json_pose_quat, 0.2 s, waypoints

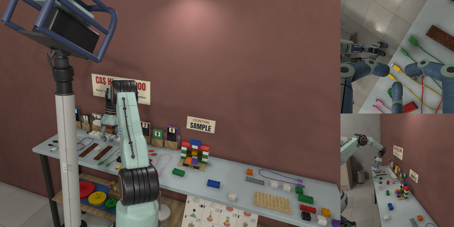R 454 308 151, -33 7 -94, 92 -19 -33, 26, tips 0 -21 133, 18 11 133, -18 11 133. Base. Camera -655 -182 829, 91 12 -39, 15 -99 4
{"arm": {"position": [0.454, 0.308, 0.151], "rotation": [0.133, -0.764, -0.622, 0.105], "gripper": 0.026, "thumb": [0.000, -0.021, 0.133], "index": [0.018, 0.011, 0.133], "middle": [-0.018, 0.011, 0.133]}, "base": [0.000, 0.000, 0.000]}

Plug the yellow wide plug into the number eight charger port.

{"arm": {"position": [0.453, 0.309, 0.151], "gripper": 0.027, "index": [0.019, 0.011, 0.132], "middle": [-0.019, 0.011, 0.132]}, "base": [-0.001, -0.022, 0.000]}
